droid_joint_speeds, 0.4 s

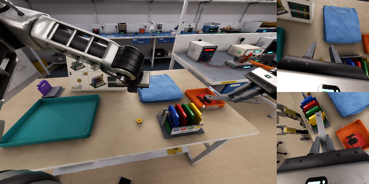R joints 87 57 -77 75 -60 92 -76, 492 -281 183, -7 57 -82, 99 12 0, 21. L joints 119 35 -110 128 -112 83 106, 442 125 194, 62 12 -77, 19 -98 -1, 44. Torso joints 360. Base. Head 16 40. Camera 122 23 443, 74 20 -64, 27 -96 0

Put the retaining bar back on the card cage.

[-0.06, -0.17, -0.01, 0.51, 0.00, -0.21, 0.26, 1.00, 0.16, 0.99, -0.14, 0.13, -0.01, -0.33, -1.01, 0.60, 0.001, 0.000, 0.000, 0.000, 0.00, 0.00]
